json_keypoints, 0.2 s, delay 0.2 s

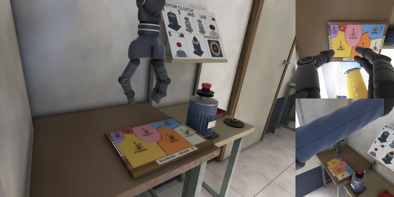R 686 -96 178, 1 0 -100, -39 -92 -1, 59, tips 0 -42 177, 15 40 178, -15 40 178. Camera 383 280 337, 57 -75 -32, -78 -62 6
{"arm": {"points": [684.4, -96.3, 298.2, 701.2, -59.6, 178.5, 670.3, -132.4, 178.0], "thumb": [0.0, -41.7, 176.5], "index": [15.2, 40.1, 177.8], "middle": [-15.2, 39.8, 177.8]}}

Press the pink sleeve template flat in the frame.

{"arm": {"points": [674.2, -94.0, 305.6, 690.2, -57.4, 185.6, 659.0, -130.6, 185.5], "thumb": [0.0, -42.2, 176.4], "index": [15.2, 40.3, 177.7], "middle": [-15.2, 40.2, 177.9]}}
